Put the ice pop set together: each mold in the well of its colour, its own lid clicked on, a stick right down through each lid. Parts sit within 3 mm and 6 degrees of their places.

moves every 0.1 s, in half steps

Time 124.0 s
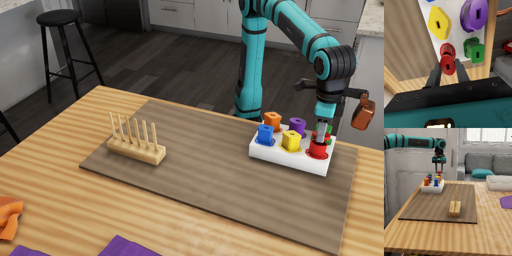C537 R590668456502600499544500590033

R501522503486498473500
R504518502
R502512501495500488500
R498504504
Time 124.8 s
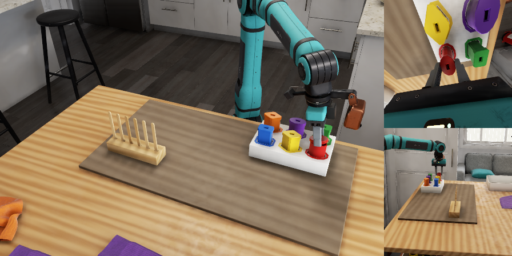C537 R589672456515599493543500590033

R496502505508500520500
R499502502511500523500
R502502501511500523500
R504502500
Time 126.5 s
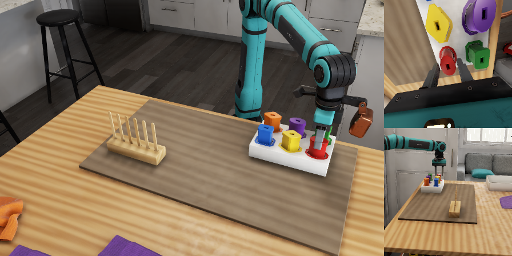C537 R589673456500600500543500590042

R501470503
R498470504
R498478504
R498486504
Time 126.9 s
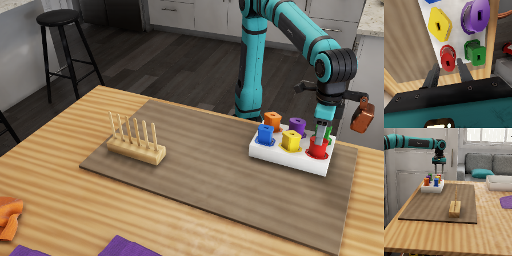C537 R589670456500600500543500590042

hold
hold
hold
R501496503500500500471
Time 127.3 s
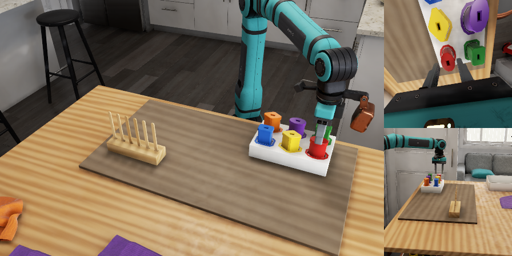C537 R589669456500600500543500590040

hold
hold
hold
R499502502
R499508502
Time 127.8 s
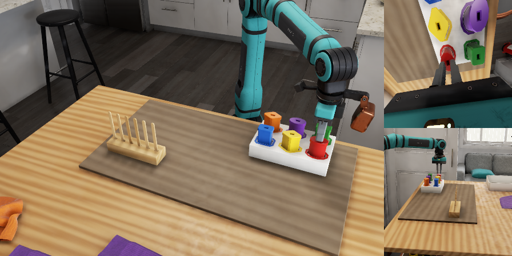C537 R589669456500600500543500590013

R499516502
R500522504
R500526504
R500530504
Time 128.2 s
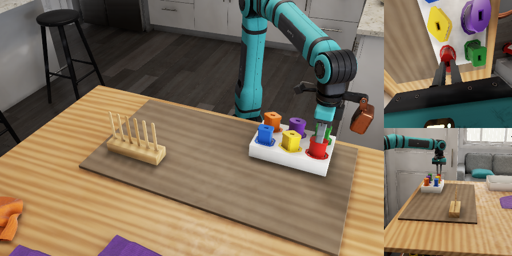C537 R589671456500600500543500590013

R499534502
R499536502
hold
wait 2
R499518502
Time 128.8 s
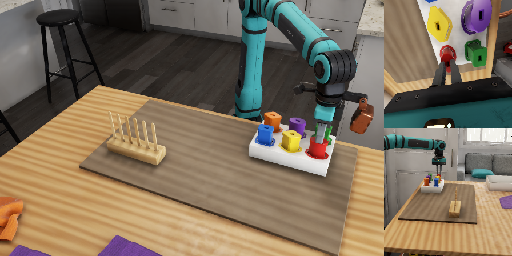C537 R589671456500600499543501590013

R496496503
R478468505
R451442509
R413422513
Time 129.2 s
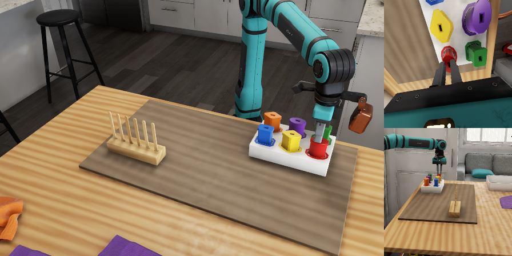C537 R587669456500600500543500590013

R385420517498500499517
R364432518
R353446517
R348454519
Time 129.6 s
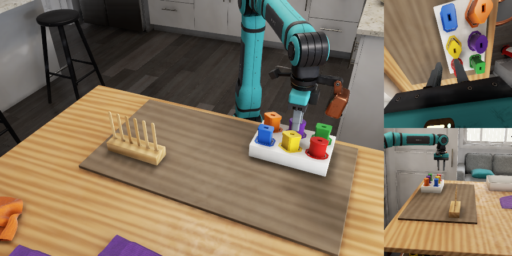C537 R569658458501600500543500590030

R344460519
R343466521501502503500
R341472520
R341476520
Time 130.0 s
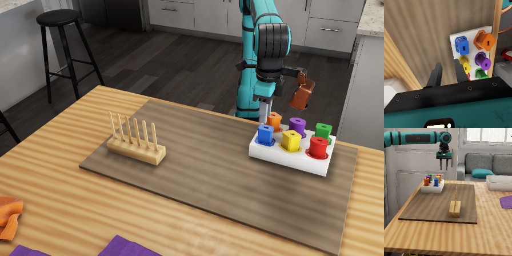C537 R545653461501600500543500590030

R339478519
R339482519
R339486519
R339488519
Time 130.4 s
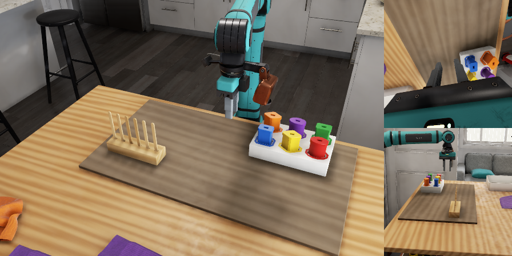C537 R522650464501600500544500590030

R339492519
R339496519
R339500519
R339506519
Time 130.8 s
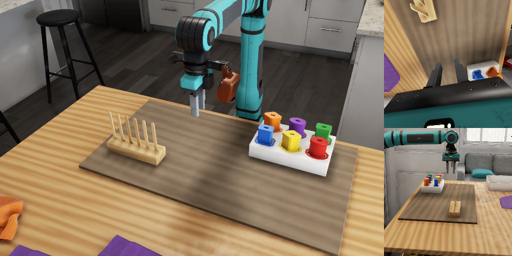C537 R498649466501600500544500590030

R341512520
R349524517
R365530516
R398536512
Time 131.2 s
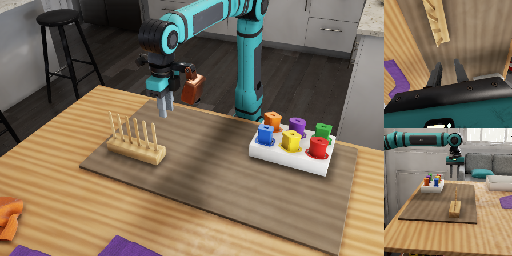C537 R475652469501600500544500590030

R433536509
R464530505
R485522504
R495512502
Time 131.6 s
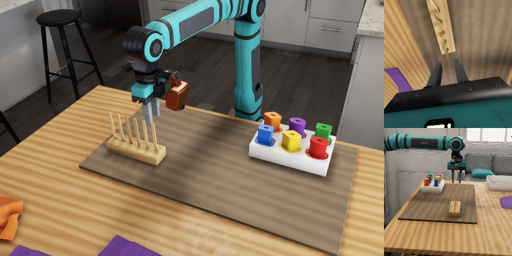C537 R467657470500600500544500590030

hold
hold
hold
hold
R502512501
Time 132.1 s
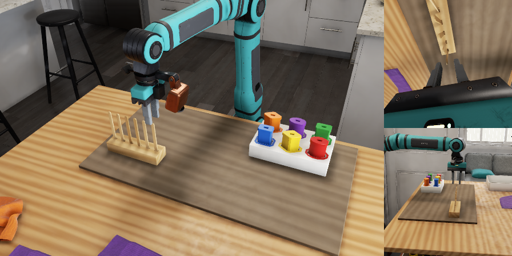C537 R466658470500600500544500590030

R502528501
R502542501
R502548501
R502542501
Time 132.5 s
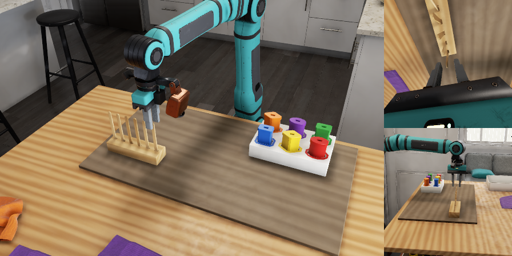C537 R466663470500600500544500590030

R502532501
R501520503
R501512503
hold
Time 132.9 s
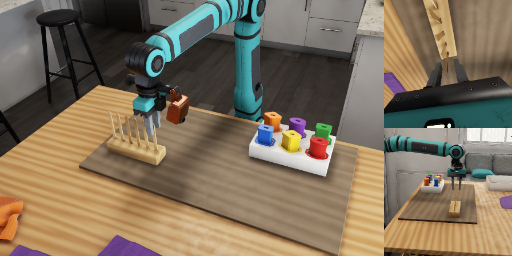C537 R466668470500600500544500590030

hold
hold
R502498501500502500470
hold
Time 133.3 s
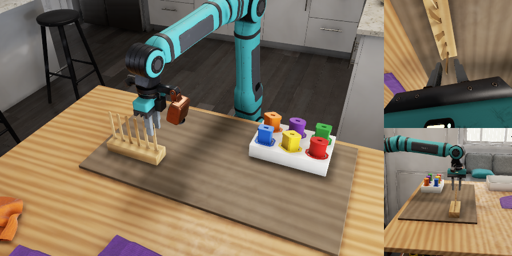C537 R466668470500600500544500590020

hold
hold
R499488502
R499470502
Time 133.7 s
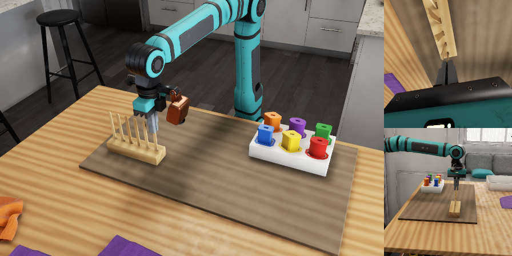C537 R466668470500600500544500590002

R504448502
R513428502
R537416502
R570410503
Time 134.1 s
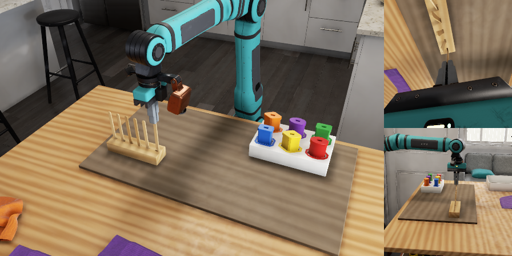C537 R469658470500600500544500590002

R604416506
R631424506
R645436509
R652444508
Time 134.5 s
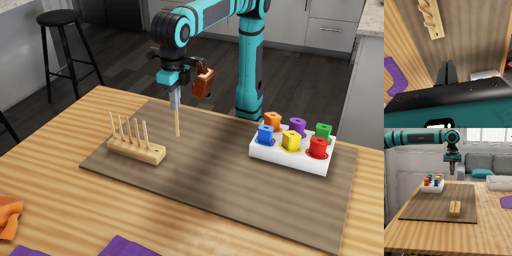C537 R487647470499600500545500590002

R655452507
R657458506
R659462507
R661466508
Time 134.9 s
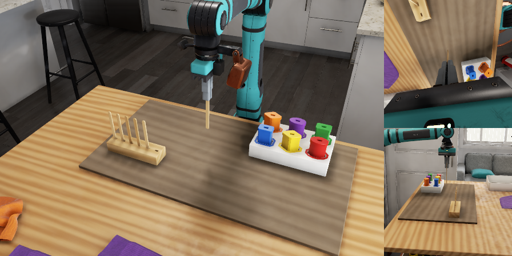C537 R511640471499600500545500590002

R661468508
R661472508
R661476508
R661478508
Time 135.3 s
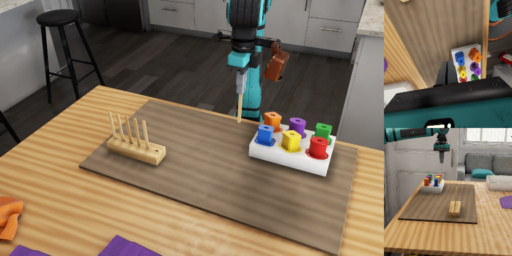C537 R535636471499600500544500590002

R663480509
R663484509499498497500
R663486509
R663490509
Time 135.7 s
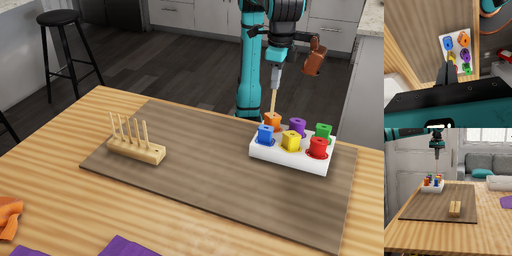C537 R556634472499600500544500590002

R663494509
R664500507
R659508507
R649518506
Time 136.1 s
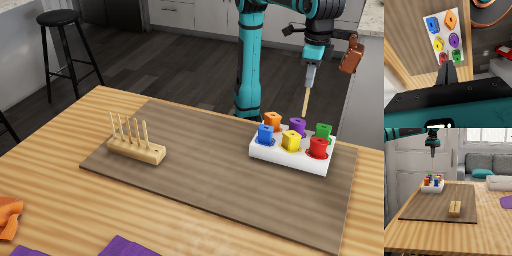C537 R580634472499600500544500590002

R623526507
R590532506
R555532505
R530526503
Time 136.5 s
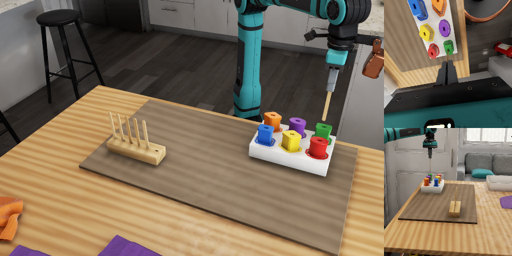C537 R597639473500600500544500590002

R513518502
hold
hold
R501500503
hold
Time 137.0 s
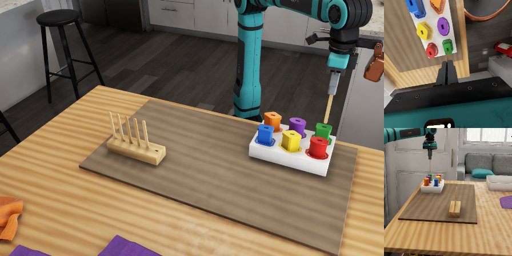C537 R598641473500600500544500590002

hold
R498510504500502500500
R498522504
R498528504
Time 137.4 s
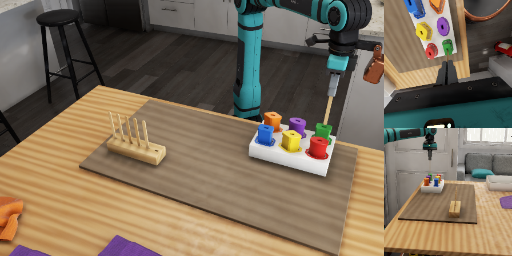C537 R598643473500600500544500590002

R499528502
R499528502
R499532502
R499552502
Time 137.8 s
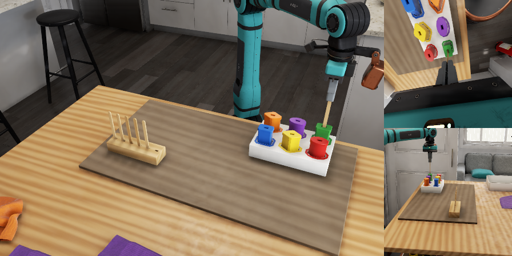C537 R597646473500600500545500590002

R501572503
R501588503
R501594503
R501586503
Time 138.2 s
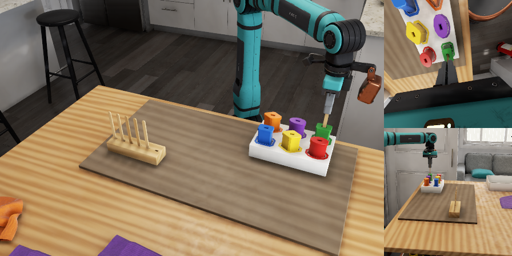C537 R597659473500600500545500590002

R501572503
R501552503
R501534503
hold
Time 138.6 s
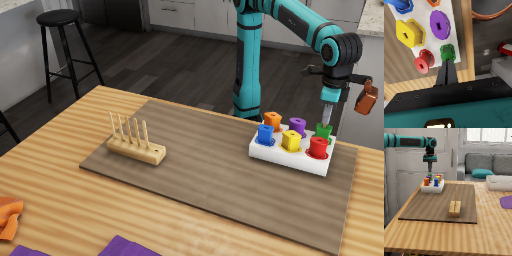C537 R597667473500600500545500590002

R498510504
hold
R499510502
hold
hold
